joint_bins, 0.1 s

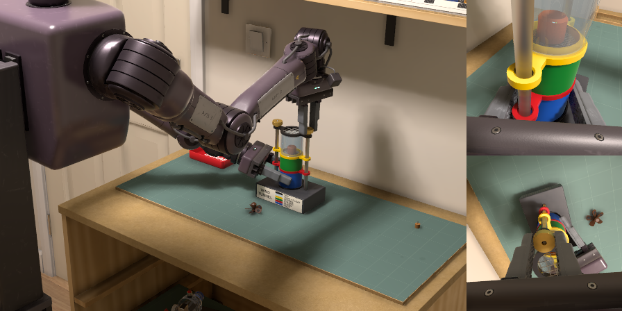R joints 50 -7 -1 59 -12 -110 -64, 659 -148 218, 0 0 -100, -99 17 0, 23. L joints 60 6 -110 36 16 31 -102, 656 -101 78, 36 -88 -31, -93 -37 0, 54. Torso joints 866. Base. Camera -756 -1175 910, 68 61 -40, 67 -74 0

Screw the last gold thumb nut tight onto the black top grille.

128 129 122 129 145 128 154 35 128 128 128 128 128 128 128 103 128 128 128 128
